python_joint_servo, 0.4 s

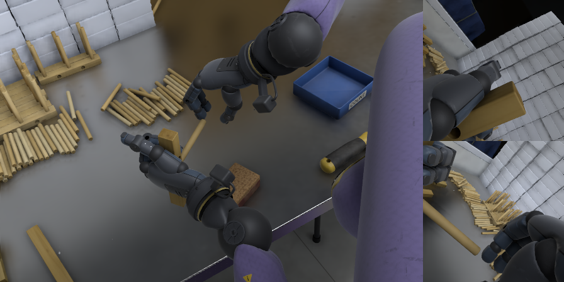R joints 90 62 -96 140 32 -84 92, 448 -244 966, 17 -3 -99, 98 -14 17, 21, tips 16 22 105, 26 59 106, 7 59 106. L joints 28 -5 -55 94 -46 -29 162, 499 -161 1008, 33 -92 22, -94 -30 16, 0, tips 59 -81 66, 26 -25 63, 7 -25 63. Torso joints 329. Camera 247 283 1515, 25 -63 -74, -96 -27 -10
right.servo_j([1.563, 1.078, -1.678, 2.441, 0.550, -1.474, 1.598])
right.gripper.move(0.021)
right.move_thumb(0.016, 0.022, 0.105)
right.move_index(0.026, 0.059, 0.106)
right.move_middle(0.007, 0.059, 0.106)
left.servo_j([0.494, -0.081, -0.959, 1.634, -0.810, -0.500, 2.828])
left.gripper.move(0.000)
left.move_thumb(0.059, -0.081, 0.066)
left.move_index(0.026, -0.025, 0.063)
left.move_middle(0.007, -0.025, 0.063)
torso.move(0.329)

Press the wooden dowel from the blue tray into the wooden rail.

right.servo_j([1.557, 1.077, -1.681, 2.449, 0.541, -1.481, 1.605])
right.gripper.move(0.013)
right.move_thumb(0.016, 0.026, 0.105)
right.move_index(0.026, 0.054, 0.106)
right.move_middle(0.007, 0.054, 0.106)
left.servo_j([0.494, -0.081, -0.959, 1.634, -0.809, -0.501, 2.827])
left.move_thumb(0.059, -0.081, 0.068)
left.move_index(0.026, -0.026, 0.054)
left.move_middle(0.007, -0.026, 0.053)
